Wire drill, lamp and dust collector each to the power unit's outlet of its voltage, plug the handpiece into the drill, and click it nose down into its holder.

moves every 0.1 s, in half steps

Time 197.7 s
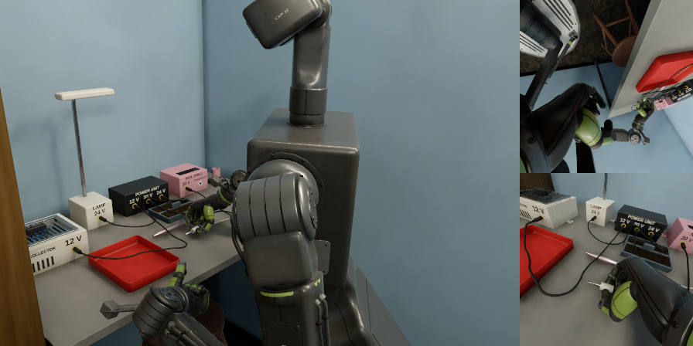C519 R453651540473589463420500560003t518534606i518558609m506546562r490543555l478542550e549631508 L461629451507480598485403481014t517473606i517433607m507456574r490459566l478461559e516635359

hold
hold
R500500498
R501500498
R509498496
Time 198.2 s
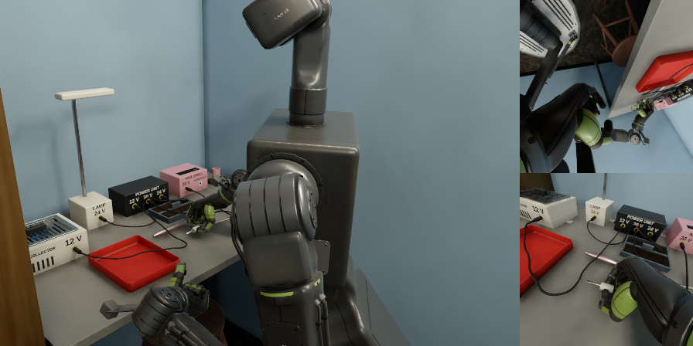C519 R454651540473589463420500560003t518534606i518558609m506546562r490543555l478542550e549631508 L461629451507480598485403481014t517473606i517433607m507456574r490459566l478461559e516635359

R519494495500504498500t501510495i503488493r500500501l501500501
R538488495500510498500
R554482495500514498500
R574478499500518498500
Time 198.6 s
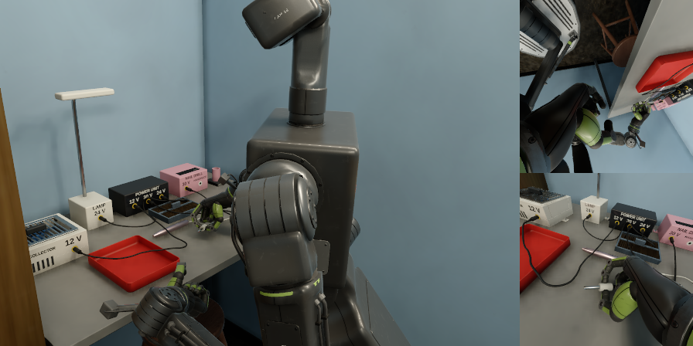C519 R462649539471589465424501565002t516534607i527555608m506546562r490543556l478542551e556629503 L461629451507480598485403481014t517473606i517433607m507456574r490459566l478461559e516635359

R586472506500524498500t503511494e577466469
R590468516497528497500t504512493i494490494e581456477
R589466528497530497500t505515491i494488492e579448485
R582468544495534497500t506517489i495485490e560454486
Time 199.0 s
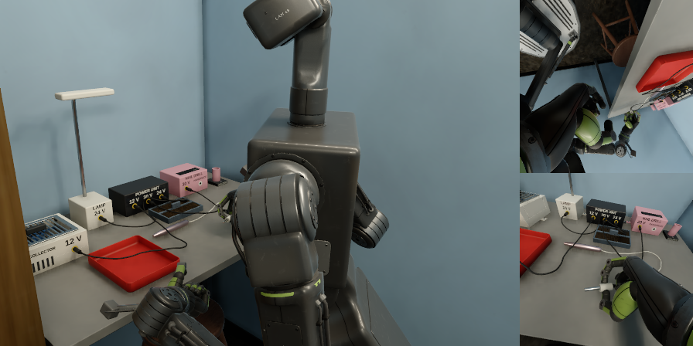C519 R478643542467589469436503577001t516534607i527555608m506546562r490543556l478542551e572620498 L462629451508480598485403481014t517473606i517433607m507456574r490459566l478461559e516635359

R573472555495536497500t506519488i497483488
R563480565495536497500t505521486i501480486
R554486573497536497500t504523484i504479485
R541490579497538497500t503522486i504480487
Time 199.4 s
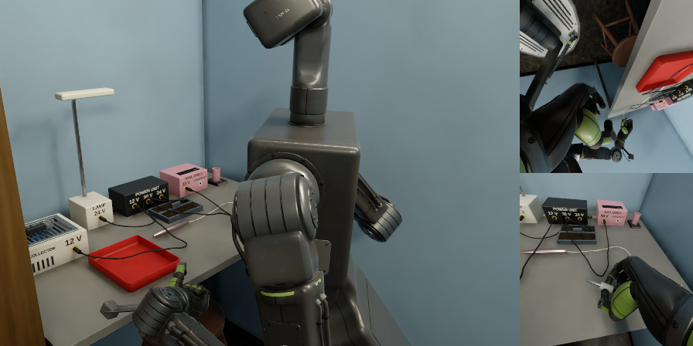C519 R494637555461589476459506591002t519534606i519557608m506546562r490543556l478542551e577616496 L462629451508480598485403481014t517473606i517433607m507456574r490459566l478461559e516634359

R526494582495538497500t503518489i504483490
R512496584495538497500t503520488i504481488
R499498582495538497500t502518489i504483489
R486500579495538497500t502520487i504481487
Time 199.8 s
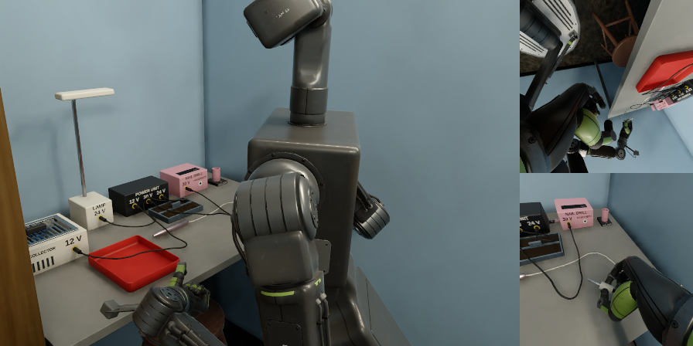C519 R499636576456589486490511599002t520534606i518557608m506546562r490543556l478542551e571619506 L461629451507480598485403481014t517473606i517433607m507456574r490459566l478461559e516634359

R475502576497538497500t502522486i505480486
R466502572498538499500t502523485i505479485
R458504567496538499500e424518553
R451508561496538499500e419516550
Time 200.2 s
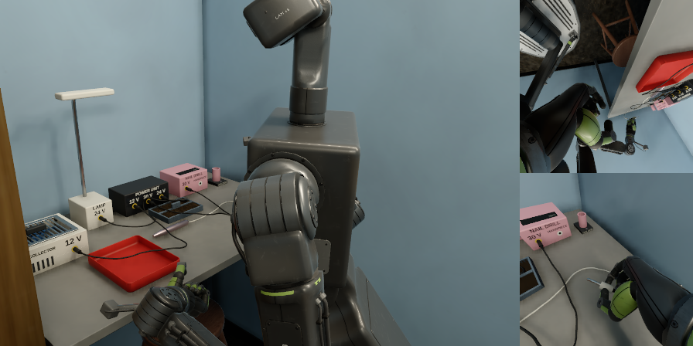C519 R493637591454589495515514598002t520534606i518557608m506546562r490543556l478542551e557623518 L461629451507480598485403481014t517473606i517433607m507456574r490459566l478461559e516634359

R446510558496538499500
R445512552496538501500
R441514547496538501500
R442518541498536500500
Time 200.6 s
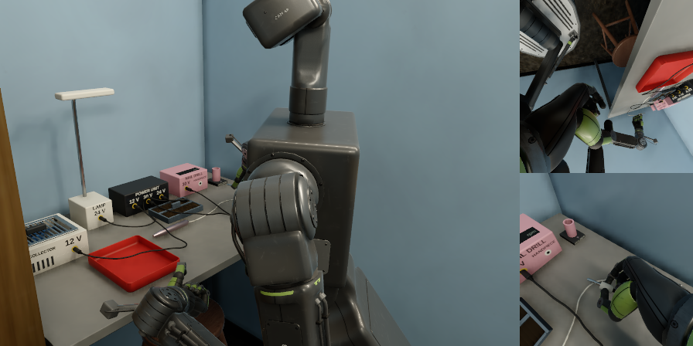C519 R480640606454588506546518587002t520534606i518557608m506546562r490543556l478542551e539624528 L461629451507480598485403481014t517473606i517433607m507456574r490459566l478461559e516634359

R444518534498534500500
R451518526498530500500
R461514519498522500500t502521487i505480486
R472510513499516502500t501517490i504483489m500500499r500501499l500500499
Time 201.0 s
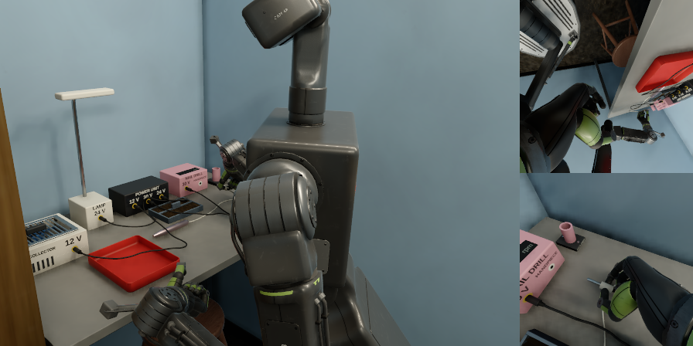C519 R470645613456589515564519574002t520534606i518557608m506546562r490543556l478542551e524623532 L461629451507480598485403481014t517473606i517433607m507456574r490459566l478461559e516634359

R483504506499510502500t500512493i503487492r500501498
R492500502500504500500t499510495i502489494r500501499
R498498499
Rm500500501r500500501l500500501
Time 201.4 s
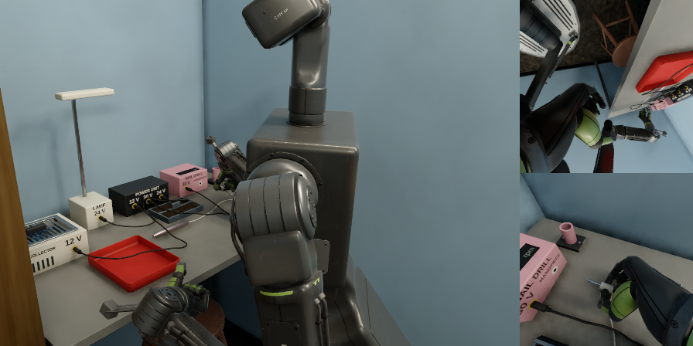C519 R468646614456588517567520571003t519534606i518557608m506546561r490544555l478542550e521622533 L461629451507480598485403481014t517473606i517433607m507456574r490459566l478461559e516634359

hold
hold
hold
hold
R497500503
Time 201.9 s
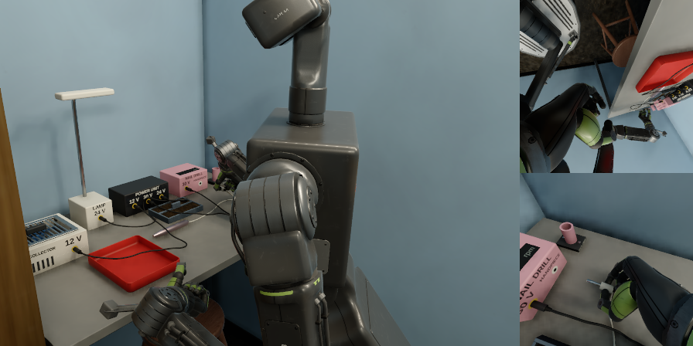C519 R468646614456588517567520571003t518534606i518557608m506546562r490544556l478542551e521622533 L461629451507480598485403481014t517473606i517433607m507456574r490459566l478461559e516634359

R492500508
R485500514500498500500
R480502519500496500500
R473504525500494500500e485482522
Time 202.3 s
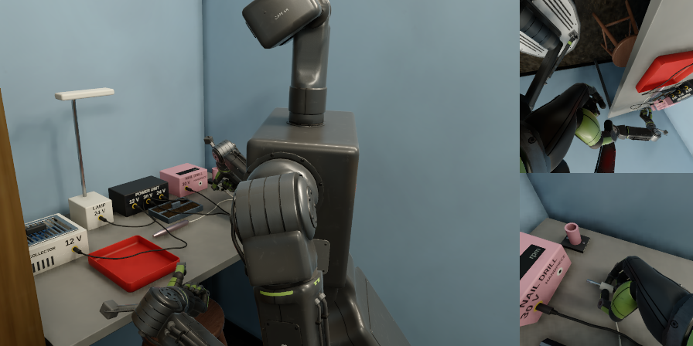C519 R466646616456588516567520572003t518534606i518557608m506546562r490544556l478542551e518621535 L461629451507480598485403481014t517473606i517433607m507456574r490459566l478461559e516634359

R470506530500494500500
R474504529502494500500t501512494i503488493
R476502522t501514492i503485491
R483500514500498500500i501486491
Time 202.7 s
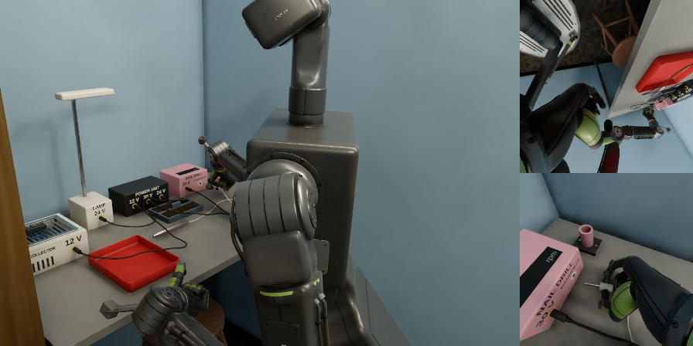C519 R459648623455588514563520575002t517534607i525556608m506546562r490544556l478542551e513616539 L461629451507480598485403481014t517473606i517433607m507456574r490459566l478461559e516635359

R490500509500498500500t502511494i496489493
Ri500489494
hold
hold
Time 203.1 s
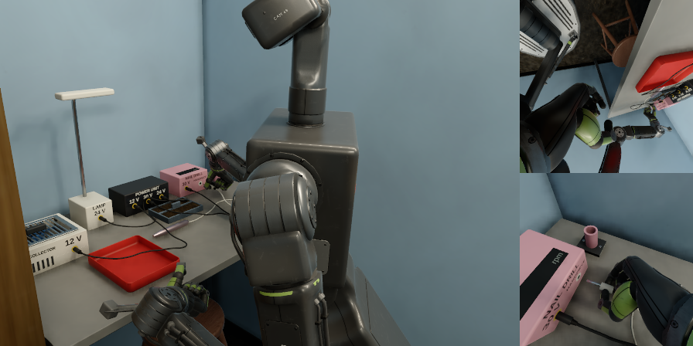C519 R458649625455588514563520575003t518533607i518557608m506546562r490544556l478542551e512615540 L461629451507480598485403481014t517473606i517433607m507456574r490459566l478461559e516635359

hold
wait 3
R498498500
R493498504498500499500
R491496504
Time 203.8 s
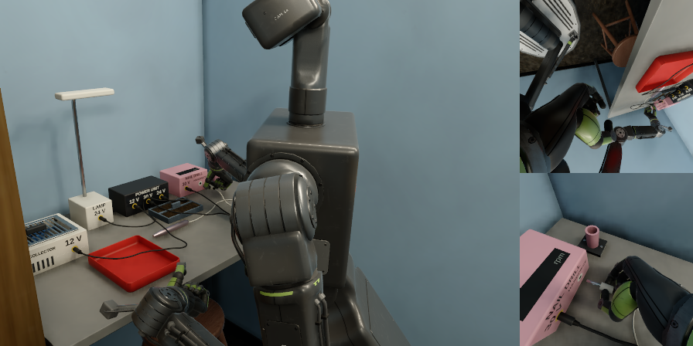C519 R457649625456589513563520575003t518533607i518557608m506546562r490544556l478542551e511615541 L461629451507480598485403481014t517473606i517433607m507456574r490459566l478461559e516635359

R491494504500502498500
R491494506500502498500
R491496506
R491498504
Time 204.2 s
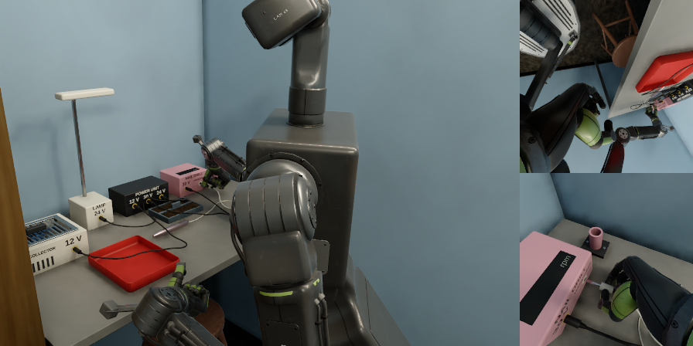C519 R455649627457589513564520574003t518533607i518557608m506546562r490544556l478542551e508613542 L461629451507480598485403481014t517473606i517433607m507456574r490459566l478461559e516635359

R493498504
R493496504
R493496504
R493496504
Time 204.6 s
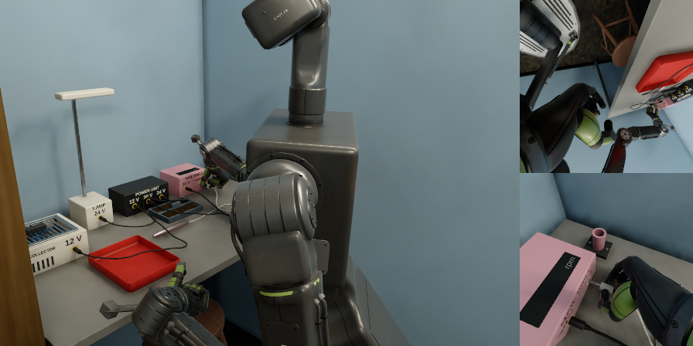C519 R454649628457589513564520574003t518533607i518557608m506546562r490544556l478542551e506611543 L461629451507480598485403481014t517473606i517433607m507456574r490459566l478461559e516635359

R493496504
R495496503
R495496503
R495496503
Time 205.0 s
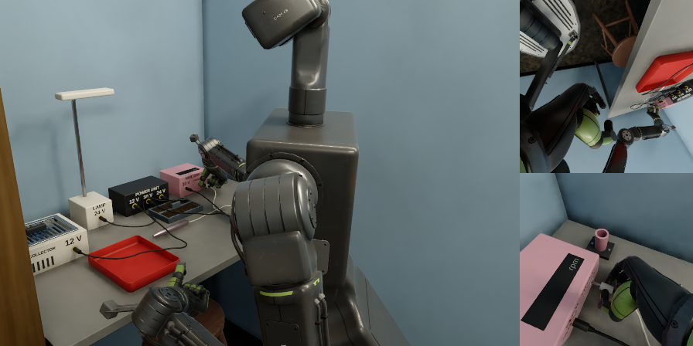C519 R452649629457589512564520574003t518534607i518557608m506546562r490544556l478542551e504610543 L461629451507480598485403481014t517473606i517433607m507456574r490459566l478461559e516635359

R493496504t501512493
R500498498t501515491i503486491
Rt502516491i503485491
hold
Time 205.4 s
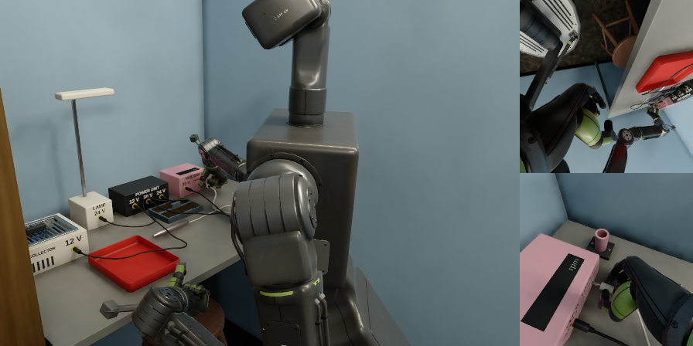C519 R452649629457589513564520574003t518534606i519557608m506546562r490544556l478542551e504610543 L461629451507480598485403481014t517473606i517433607m507456574r490459566l478461559e516635359

R500496498
hold
hold
R496494501t502517490i503484490
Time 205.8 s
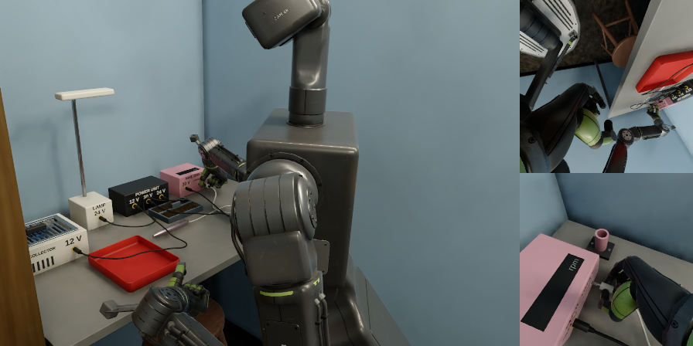C519 R452649629457589513564520574003t518534606i519557608m506546562r490544556l478542551e504610543 L461629451507480598485403481014t517473606i517433607m507456574r490459566l478461559e516635359

R492494502t503523484i505478484r500499500l501499500
R489494505t504528480i506474479
R487494507t504530477i507472476
R487494507
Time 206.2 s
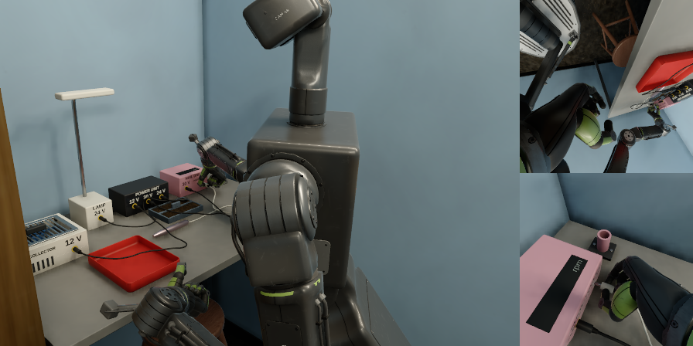C519 R451649630457589512564520574002t518535606i518558608m506546562r490543556l478542551e502608544 L461629451507480598485403481014t517473606i517433607m507456574r490459566l478461559e516635359

R489494507t505529477
R489494507
R488494509
R486494510
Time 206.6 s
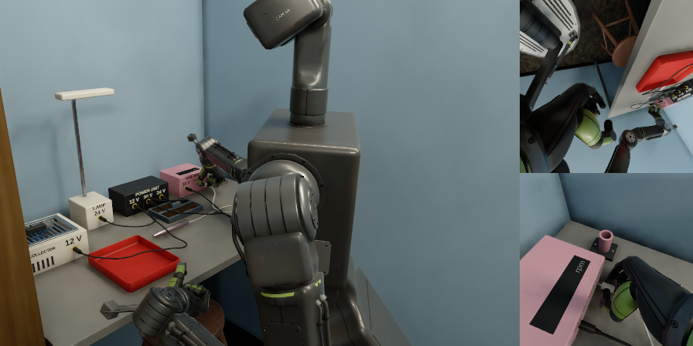C519 R450649631457590512564521574001t517536606i518558608m506546562r490543556l478542551e500607545 L462629450508480598485403481014t517473606i517433607m507456574r490459566l478461559e516635359

R484494510
R480492511
R477492514
R477492514
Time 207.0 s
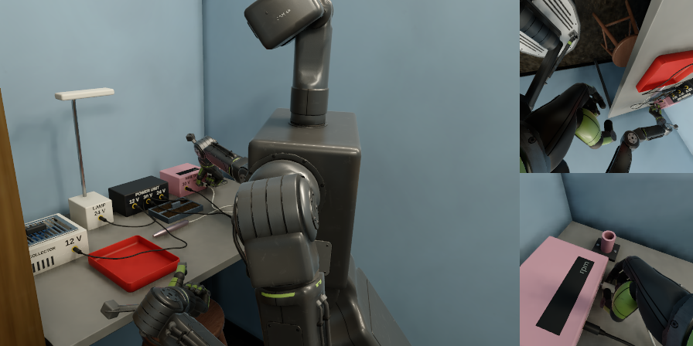C519 R448649632457589512564521574001t516537605i518559608m506546562r490543556l478542551e498605545 L462629451508480598485403481014t517473606i517433607m507456574r490459566l478461559e516635359

R480492511
R485492506
hold
hold
hold
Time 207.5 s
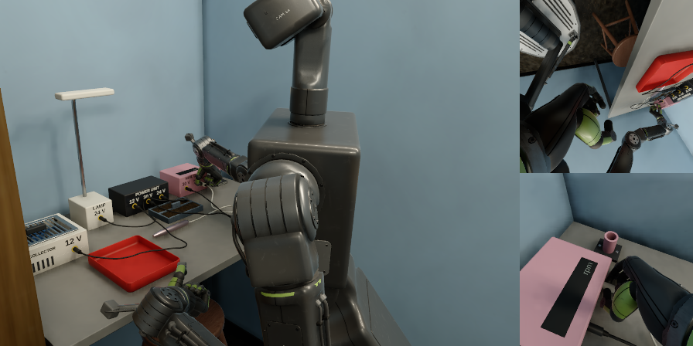C519 R448649632457590513564520574001t516537605i518559608m506546562r490543556l478542551e497604545 L462629451507480598485403481014t517473606i517433607m507456574r490459566l478461559e516635359

R492492502
R496494499
R500496498
R503496495500498500500
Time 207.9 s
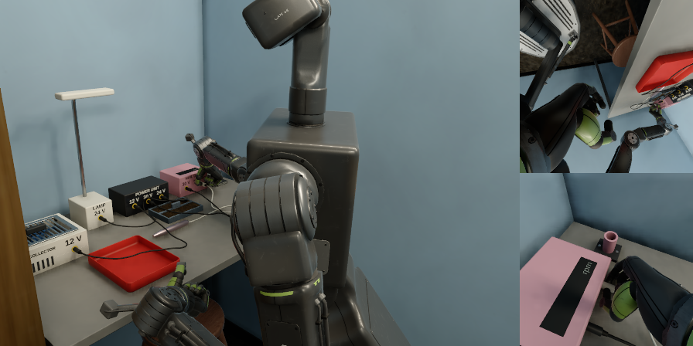C519 R448649632457589513564520574001t516537605i518559608m506546562r490543556l478542551e498605545 L461629451507480598485403481014t517473606i517433607m507456574r490459566l478461559e516635359

R503496495
hold
Rt504526480i507471476
Rt503523484i506474481m500500499r499501499l500501499
Rt502516490i504480488r500501499
Rt501506497i501492497l500501500
Rt500499500i500501500m500500501r500499501l500499501
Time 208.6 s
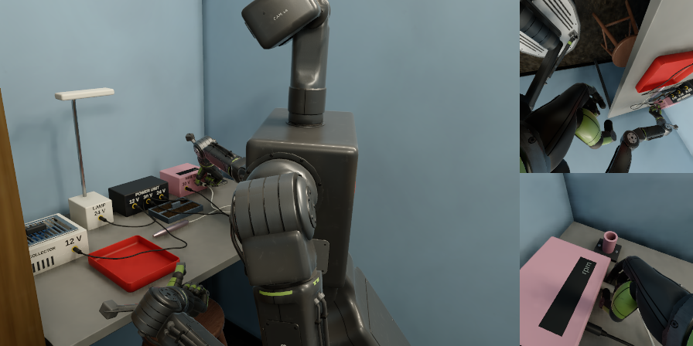C519 R448649632457589512564520574002t517535606i518559609m506546561r490544555l478543550e499605545 L461629451507480598485403481014t517473606i517433607m507456574r490459566l478461559e516635359

R501498496t500497500i500503500m500500501r500499501
Rt500496499i499505499
Rt500494501i499505499m500499505r500499504l501499503
Rt500496501m500499506
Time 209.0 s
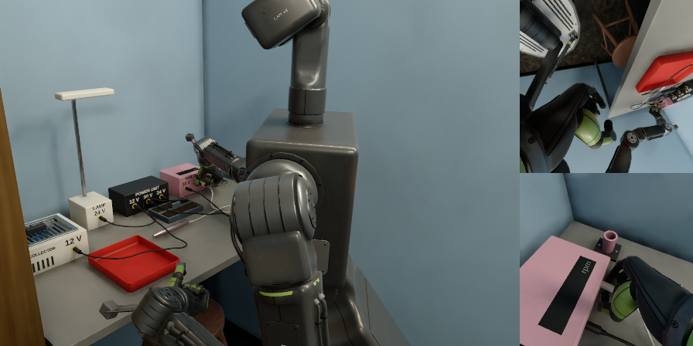C519 R448649632457589512564520574010t517530606i517565608m506545565r490542558l478541552e499605545 L461629451507480598485403481014t517473606i517433607m507456574r490459566l478461559e516635359

Ri500501500m500500506r500498507l501498506
Rt500496500i500504500m500500506l500499504
R503490497t500496500m500499505r500499505l500500503
R505482495m500499504r500500502l500500502
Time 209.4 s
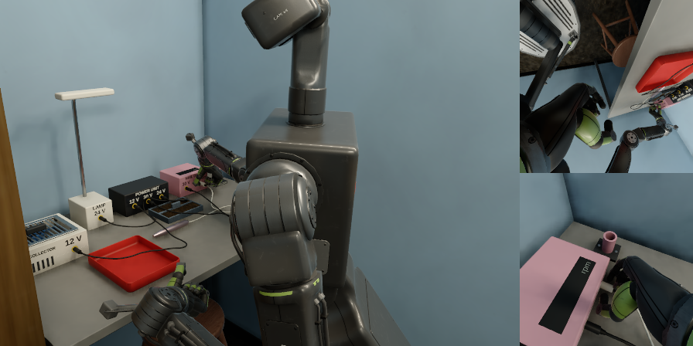C519 R448648632457589512564520574016t517525606i517569608m506544572r490540565l478540557e499606545 L461629451507480598485403481014t517473606i517433607m507456574r490459566l478461559e516635359

R512470489r500500502
R517458484m500500501
R522446478m500500501l501500501
R525438474500496500500t499497500i499503500
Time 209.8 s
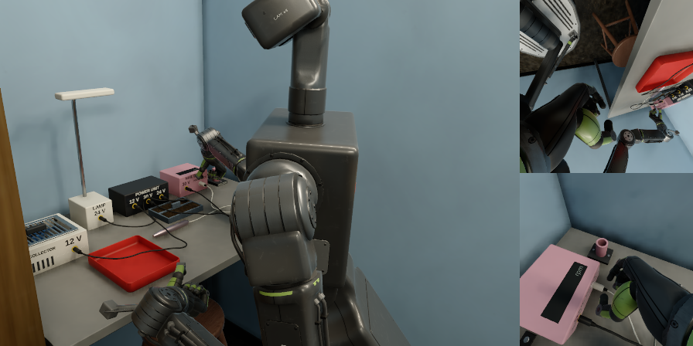C519 R452638628457589512563520575017t517525607i517569608m506544574r490540566l479539559e503608544 L461629451507480598485403481014t517473606i517433607m507456574r490459566l478461559e516635359

R525440465500490498500
R519446459501484496500l500500501
R511458452501478496500t500499500
R502474448501472496500
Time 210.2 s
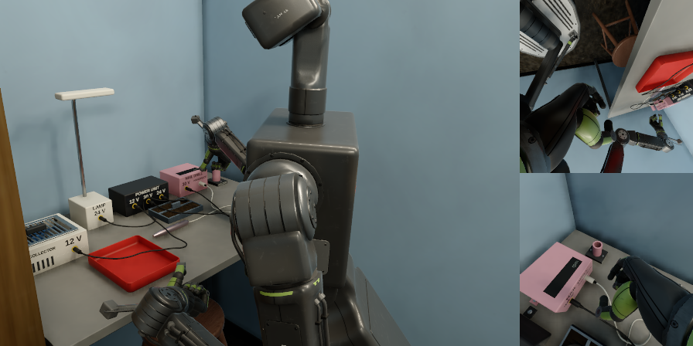C519 R455629620458590508555518581021t516522607i517572608m506544574r490540566l479539560e510612544 L461629451507480598485403481014t517473606i517433607m507456574r490459566l478461559e516635359

R494486448501466496500
R489492447503462495500e534514494
R489494445503462495500e535512494
R491496445503462495500
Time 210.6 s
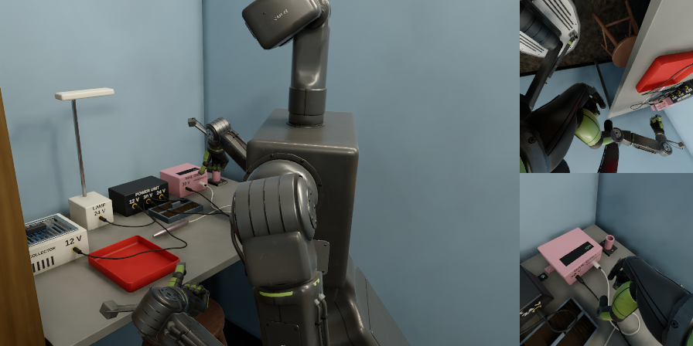C519 R453627607461592498529514595021t516522607i517572608m506544574r490540566l479539560e517615542 L461629451507480598485403481014t517473606i517433607m507456574r490459566l478461559e516635359

R489500445503462495500
R489502443503462495500
R489504443503462495500
R489506445505462497500
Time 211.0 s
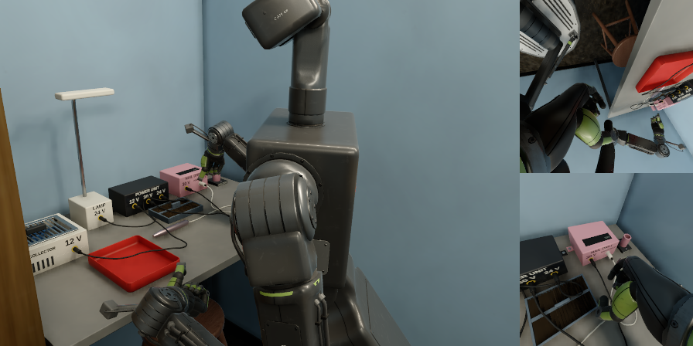C519 R451629595467594490501511599021t516522607i517572608m506544574r490540566l479539560e523618539 L461629451507480598485403481014t517473606i517433607m507456574r490459566l478461559e516635359

R487508446505464497500
R489508443505464497500
R489510443505462497500
R489514443505462497500
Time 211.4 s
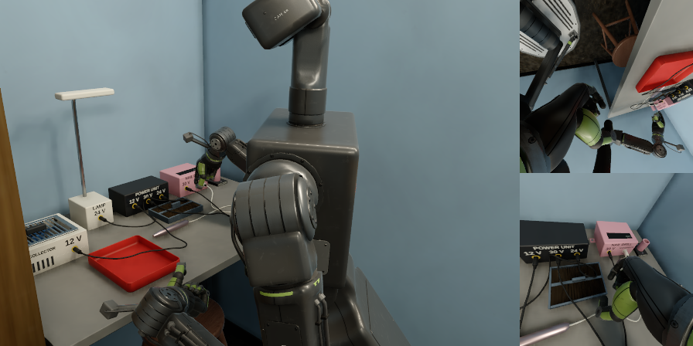C519 R449631582473595486474507596021t516522607i517572608m506544574r490540566l479539560e529620536 L461629451507480598485403481014t517473606i517433607m507456574r490459566l478461559e516635359

R489516443506462499500
R487516444506462499500
R487518444506462499500
R489520443504462499500
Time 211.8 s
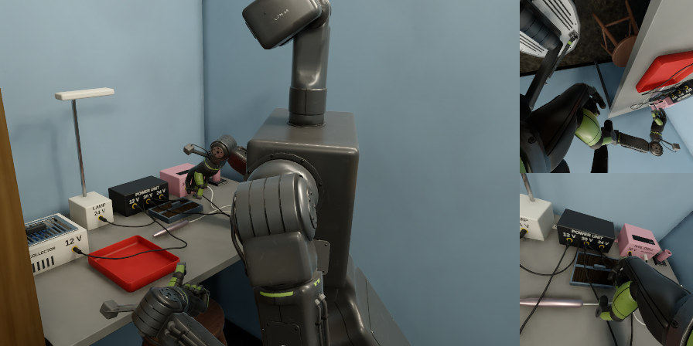C519 R447636570479596483447504585021t516522607i517572608m506544574r490540566l479539560e534621534 L461629451507480598485403481014t517473606i517433607m507456574r490459566l478461559e516635359

R489522443504464501500
R489522447506466501500
R491520455506470501500
R491516463504476501500
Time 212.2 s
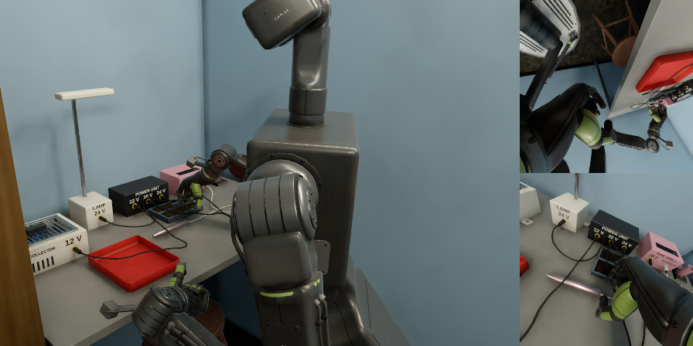C519 R445640561483597482430501571021t516522607i517572608m506544574r490540566l479539560e538622532 L461629451507480598485403481014t517473606i517433607m507456574r490459566l478461559e516635359

R494510475502484500500
R496506482500490500500
hold
R499500496500498500500
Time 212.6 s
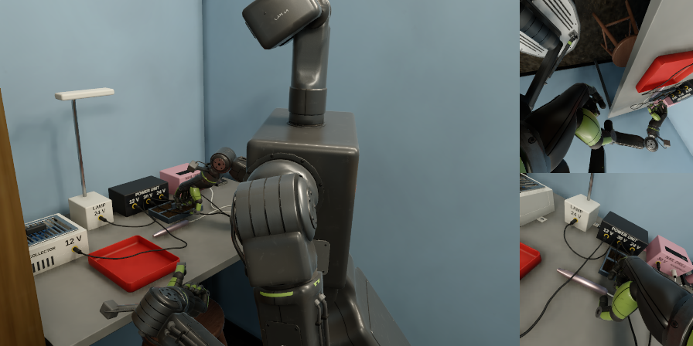C519 R444642557484597481424500565021t516522607i517572608m506544574r490540566l479539560e539622531 L461629451507480598485403481014t517473606i517433607m507456574r490459566l478461559e516635359

hold
hold
hold
Re488514482
Re472532459
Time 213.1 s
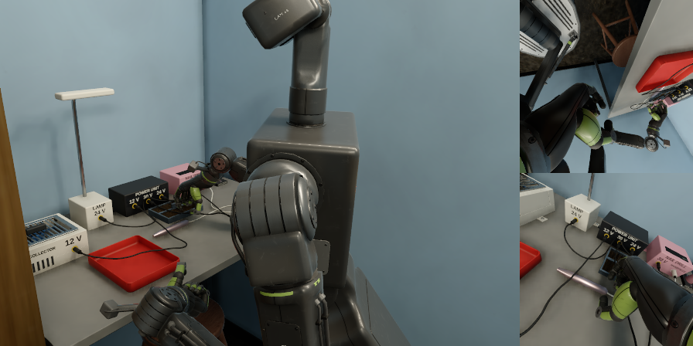C519 R444642557485597481424500565021t516522607i517572608m506544574r490540566l479539560e538623530 L461629451507480598485403481014t517473606i517433607m507456574r490459566l478461559e516635359

R498496499e461540448
Re454538445
R498498499502500500500e452532446
Re455524451
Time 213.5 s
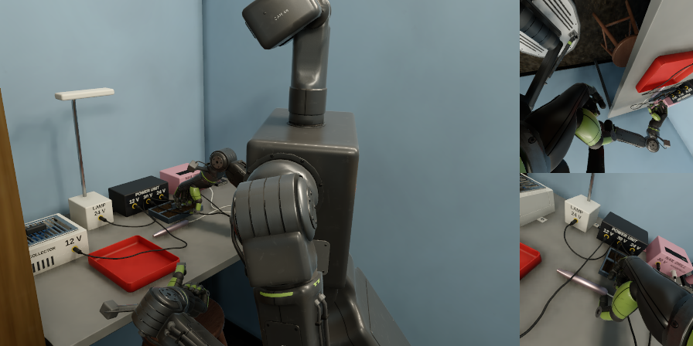C519 R444642557484597482424500565021t516522607i517572608m506544574r490540566l479539560e529631518 L461629451507480598485403481014t517473606i517433607m507456574r490459566l478461559e516635359

R499498496
hold
hold
hold
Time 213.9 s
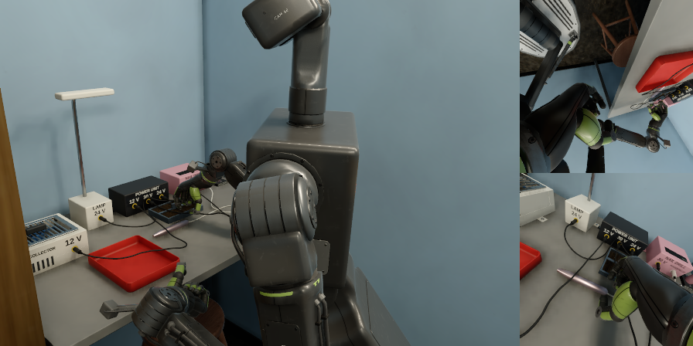C519 R444642557485597482424500565021t516522607i517572608m506544574r490540566l479539560e526632515 L461629451507480598485403481014t517473606i517433607m507456574r490459566l478461559e516635359

R497504497
R492510494
R485516489
R480522486
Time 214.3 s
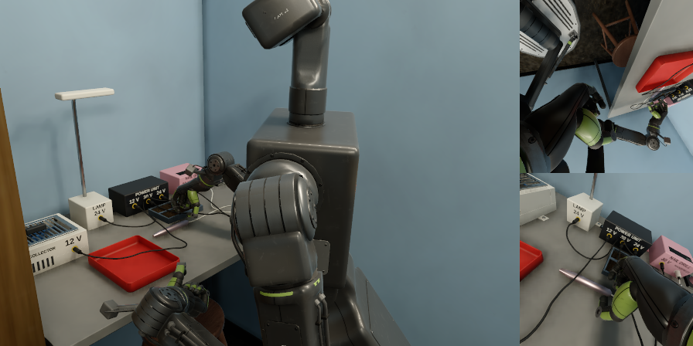C519 R442644556485597482424500565021t516522607i517572608m506544574r490540566l479539560e525633514 L461629451507480598485403481014t517473606i517433607m507456574r490459566l478461559e516635359

R478530487500502500500
R478534485
R483532488
R490526492
